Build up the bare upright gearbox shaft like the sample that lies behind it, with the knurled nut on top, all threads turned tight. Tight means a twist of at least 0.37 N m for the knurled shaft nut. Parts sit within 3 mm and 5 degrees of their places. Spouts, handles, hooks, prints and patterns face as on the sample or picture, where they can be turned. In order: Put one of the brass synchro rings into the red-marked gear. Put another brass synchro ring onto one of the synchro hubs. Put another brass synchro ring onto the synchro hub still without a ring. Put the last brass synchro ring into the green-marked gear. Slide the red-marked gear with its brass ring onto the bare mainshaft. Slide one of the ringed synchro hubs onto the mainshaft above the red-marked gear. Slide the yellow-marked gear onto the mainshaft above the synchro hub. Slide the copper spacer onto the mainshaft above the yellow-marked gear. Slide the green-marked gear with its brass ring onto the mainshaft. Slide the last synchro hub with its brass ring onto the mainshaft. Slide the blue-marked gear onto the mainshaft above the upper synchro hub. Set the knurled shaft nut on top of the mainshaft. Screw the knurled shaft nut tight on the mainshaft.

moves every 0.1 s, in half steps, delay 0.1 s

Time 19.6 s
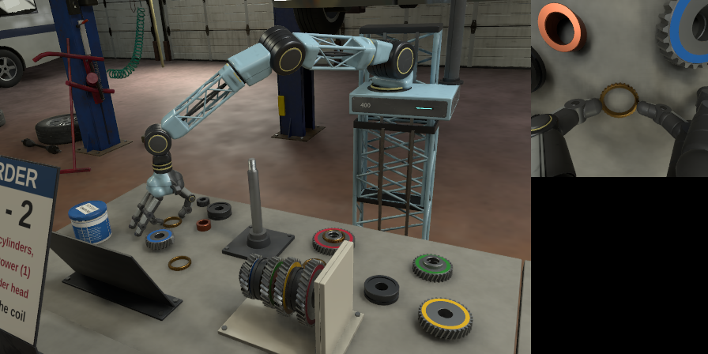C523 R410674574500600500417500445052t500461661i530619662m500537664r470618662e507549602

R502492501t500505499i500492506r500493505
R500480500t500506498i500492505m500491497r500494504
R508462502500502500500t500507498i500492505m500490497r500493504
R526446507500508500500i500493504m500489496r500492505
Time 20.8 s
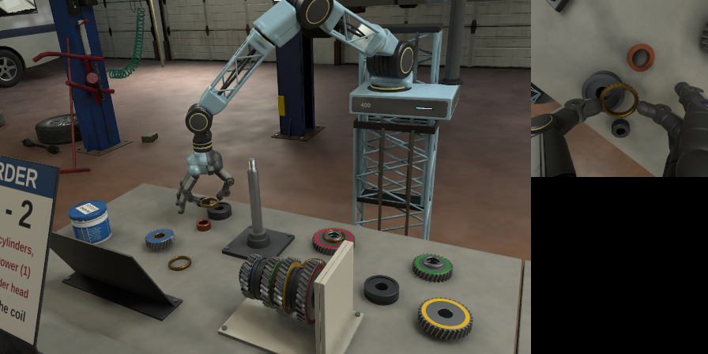C523 R444662583499600499404499473052t500461662i530595676m500536664r470596676e527515595

R522520505501506498500
hold
R501502498
hold
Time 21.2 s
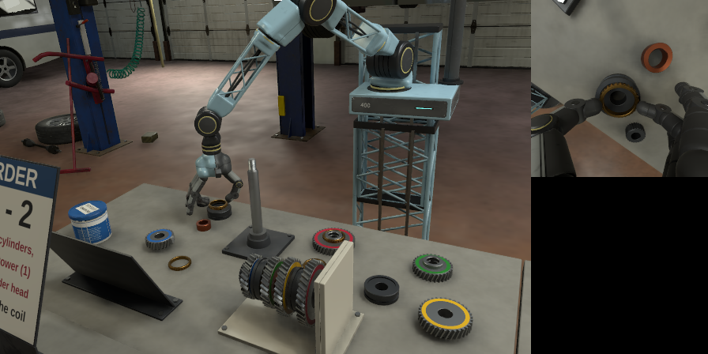C523 R448665584500600500403500477052t500461662i530595676m500536664r470595676e529514595

hold
R499500502
R502504505
R502506505
R502508505
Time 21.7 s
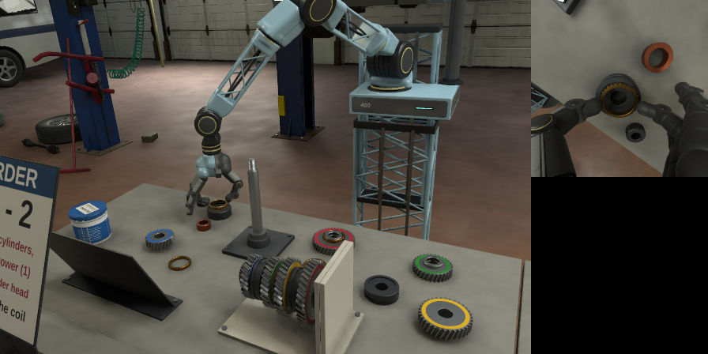C523 R448665584500600500403500477052t500461662i530595676m500536664r470595676e529514595

R501508503
R502510501
R500510500
R500510500
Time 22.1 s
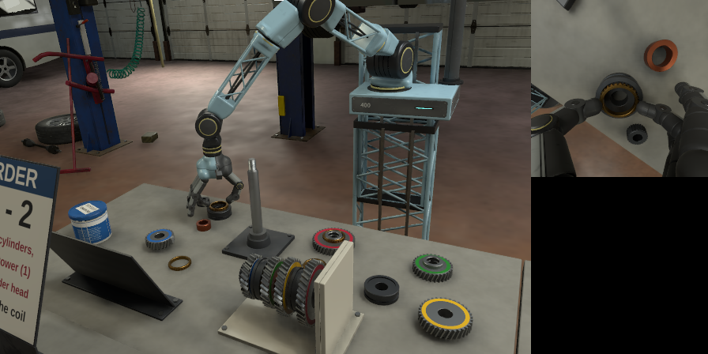C523 R448667585500600500403500477052t500461662i530595676m500536664r470595676e528515595

R500500500
hold
hold
hold
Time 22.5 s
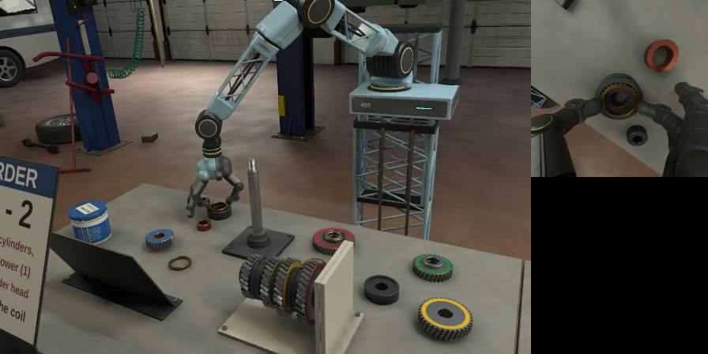C523 R448667585500600500403500477052t500462661i530595676m500537664r470595676e528515595

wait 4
R501502503
hold
hold
hold
R500500500t500505498i500499500m500491497
Rt500502499i500499500m500497499
Rt500500501i500501500m500500501
R500498500i500501500m500501502
R500496500t500499502m500502503
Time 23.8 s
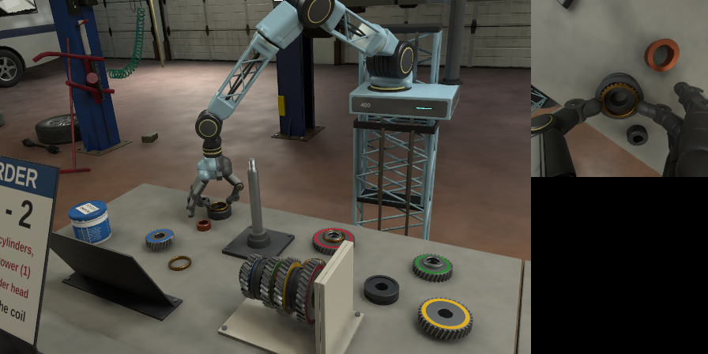C523 R448667585500600500403500477052t500461661i530595676m500537664r470595676e528515595

R500492500t500498503
R500482500i500502499r500502499
R498472495t500500499i500515492m500498498r500515492
R495464472500502500500i500520488r500519489
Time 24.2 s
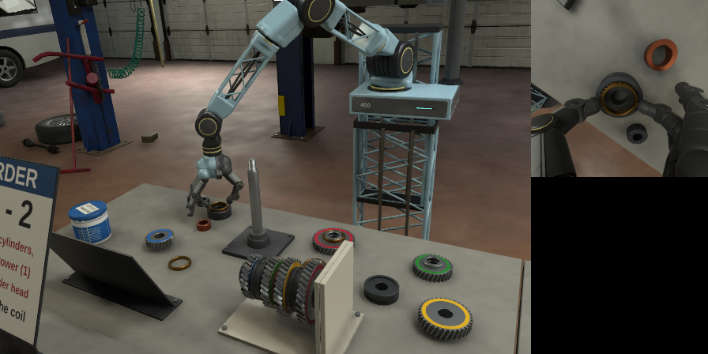C523 R448666585500600500403500477056t500460664i530596676m500539667r470595676e528514595

R490466447i500519488m500499498r500521486
R486478422500504500500i500513490r500515489
R483492409500504500500i500509493r500510492
R481498401500504500500i500507495r500506495
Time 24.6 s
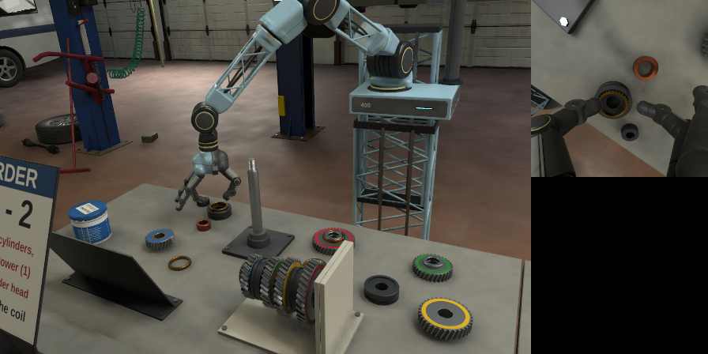C523 R447659576500600500402500478053t500461662i530618662m500537664r470619662e532514592

R480498403500504500500
R483496409500504500500e507548465
R486498422499504502500
R489500440499504502500
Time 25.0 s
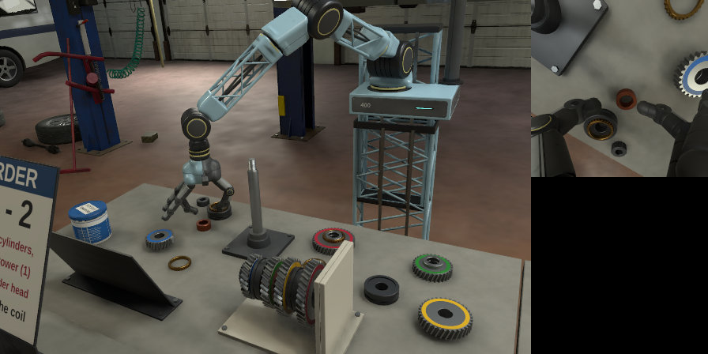C523 R443659557501600500402501481054t500460662i530625657m500537664r470624657e533523585

R493498462
R495498484
hold
hold
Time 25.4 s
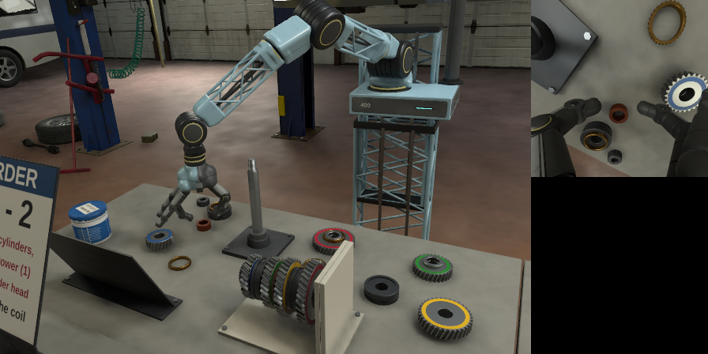C523 R441659547500600500401500483054t500460662i530625657m500537664r470624657e533529582

hold
B504500500
B517500500
B533500500
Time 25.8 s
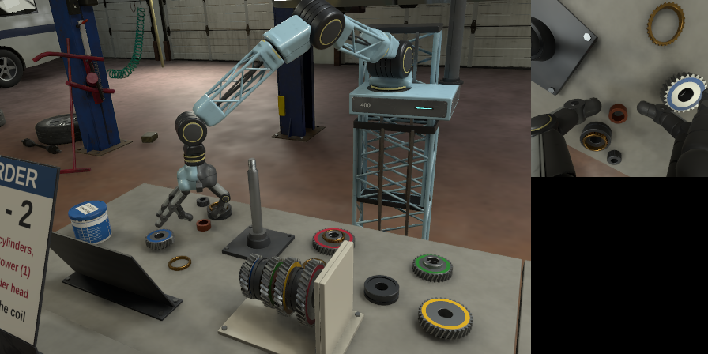C523 R441658547500600500401500483054t500460662i530625657m500537664r470624657e533528581

B546500500
B550500500
B546500500
B533500500
